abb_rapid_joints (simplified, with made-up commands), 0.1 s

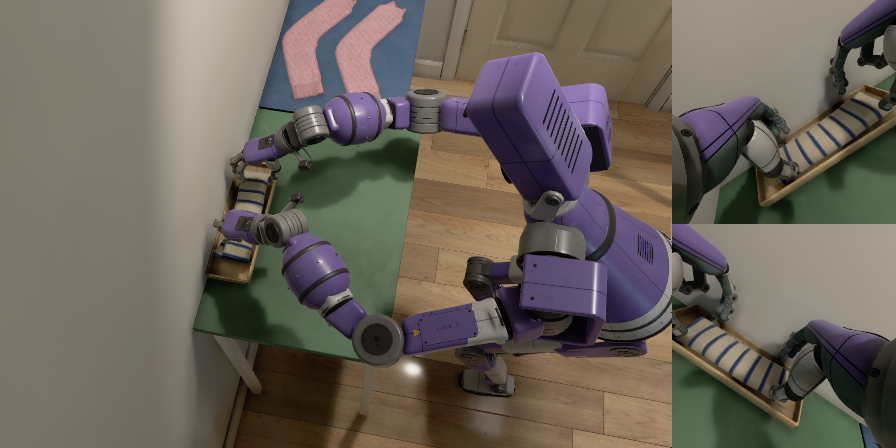R joints 98 18 -47 71 36 -66 30, 731 -67 83, 14 13 -98, 98 15 16, 53, tips 15 15 124, 24 79 126, 6 89 124, -10 40 66. L joints 113 27 -78 74 50 -57 50, 725 81 81, 14 -12 -98, -98 8 -15, 51, tips 15 -15 124, 24 -78 125, 6 -85 125, -10 -40 66. Torso joints 306. Base. Camera 366 633 1402, 11 -42 -90, -98 -21 -2
T_ROB_R: MoveAbsJ [98.0,17.9,-47.5,70.9,36.2,-66.4,30.3], v10, fine, tool0;
T_ROB_R: g_MoveTo 53.2;
T_ROB_R: Set_thumb [15.2,15.4,124.4];
T_ROB_R: Set_index [24.0,78.7,125.6];
T_ROB_R: Set_middle [6.3,88.7,124.5];
T_ROB_R: Set_ring [-9.9,40.3,66.1];
T_ROB_L: MoveAbsJ [113.0,27.4,-77.6,74.1,49.8,-56.6,49.6], v10, fine, tool0;
T_ROB_L: g_MoveTo 51.4;
T_ROB_L: Set_thumb [15.0,-14.7,124.2];
T_ROB_L: Set_index [24.2,-77.8,125.4];
T_ROB_L: Set_middle [6.0,-84.6,125.1];
T_ROB_L: Set_ring [-9.9,-40.4,65.7];
Set_torso [305.6];
Set_base [0.0,0.0,0.0];

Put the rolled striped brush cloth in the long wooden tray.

T_ROB_R: MoveAbsJ [95.2,24.1,-45.6,84.0,38.1,-74.0,33.5], v600, fine, tool0;
T_ROB_R: g_MoveTo 49.3;
T_ROB_R: Set_thumb [15.3,15.6,124.4];
T_ROB_R: Set_index [24.0,78.1,125.6];
T_ROB_R: Set_middle [6.3,79.9,125.6];
T_ROB_R: Set_ring [-9.9,40.3,65.7];
T_ROB_L: MoveAbsJ [113.5,35.0,-77.0,87.1,50.7,-61.8,53.0], v600, fine, tool0;
T_ROB_L: g_MoveTo 48.6;
T_ROB_L: Set_thumb [15.1,-15.4,124.2];
T_ROB_L: Set_middle [6.0,-78.6,125.1];
T_ROB_L: Set_ring [-9.9,-40.4,65.6];
Set_torso [304.7];
Set_base [-0.1,0.0,0.0];
